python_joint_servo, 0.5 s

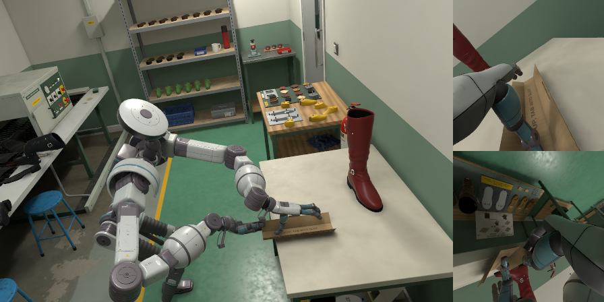R joints 62 78 -49 137 18 -32 -75, 662 -260 822, 100 5 0, -3 66 -75, 9, tips 22 42 153, 30 72 155, 6 72 154. L joints 111 -4 -82 79 19 -90 83, 834 -295 825, 29 1 -96, -95 -7 -30, 119, tips 21 45 130, 30 -160 131, 6 -160 131. Torso joints 283. Base. Camera 729 -1507 1954, -11 86 -49, 99 4 -16
right.servo_j([1.086, 1.370, -0.853, 2.398, 0.313, -0.564, -1.318])
right.gripper.move(0.009)
right.move_thumb(0.022, 0.042, 0.153)
right.move_index(0.030, 0.072, 0.155)
right.move_middle(0.006, 0.072, 0.154)
left.servo_j([1.933, -0.067, -1.436, 1.386, 0.340, -1.562, 1.455])
left.gripper.move(0.119)
left.move_thumb(0.021, 0.045, 0.130)
left.move_index(0.030, -0.160, 0.131)
left.move_middle(0.006, -0.160, 0.131)
torso.move(0.283)
base.move(0.000, 0.000, 0.000)

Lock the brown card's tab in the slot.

right.servo_j([1.029, 1.391, -0.809, 2.377, 0.267, -0.454, -1.189])
right.gripper.move(0.000)
right.move_thumb(0.022, 0.050, 0.153)
right.move_index(0.030, 0.068, 0.155)
right.move_middle(0.006, 0.065, 0.155)
left.servo_j([1.927, -0.063, -1.463, 1.394, 0.296, -1.553, 1.478])
left.move_thumb(0.022, 0.043, 0.131)
left.move_middle(0.006, -0.160, 0.132)
